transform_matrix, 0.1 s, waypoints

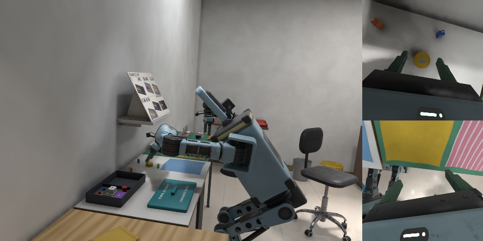R 343 -375 923, 0 1 -100, 38 -92 -1, 110. L 630 75 811, 48 3 -88, 5 -100 -1, 74. Base. Camera 43 1698 1352, 23 -96 -16, -97 -25 6
right matrix: 0.923 0.384 -0.003 0.343 0.384 -0.923 0.010 -0.375 0.001 -0.010 -1.000 0.923; gripper: 0.110
left matrix: 0.874 0.048 0.483 0.630 0.037 -0.999 0.032 0.075 0.484 -0.010 -0.875 0.811; gripper: 0.074
base: 0.000 0.000 0.000

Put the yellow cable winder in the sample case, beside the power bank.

right matrix: 0.923 0.384 -0.002 0.343 0.384 -0.923 0.010 -0.375 0.002 -0.010 -1.000 0.923
left matrix: 0.874 0.048 0.483 0.629 0.037 -0.999 0.031 0.072 0.484 -0.009 -0.875 0.794
